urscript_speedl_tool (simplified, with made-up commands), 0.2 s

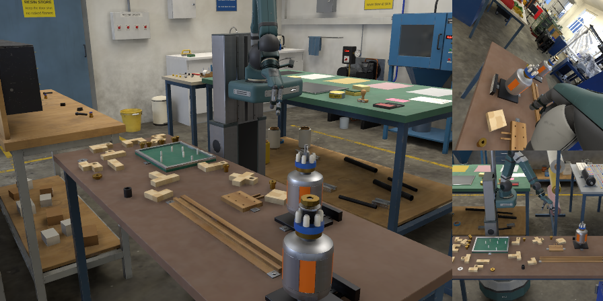R 161 293 1432, -5 100 -1, 6 -1 -100, 71, tips 15 -12 123, 15 104 124, 6 44 74. Base. Camera 569, -1 29 96, 100 2 0

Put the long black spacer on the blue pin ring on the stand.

speedl(in_tool([-0.004, 0.001, 0.001, 0.00, 0.00, 0.00]), a=5)
rq_move(66)
set_thumb([0.000, 0.000, 0.000])
set_index([0.000, 0.000, 0.000])
set_middle([0.000, 0.000, 0.000])
set_base([0.001, 0.000, -0.49])
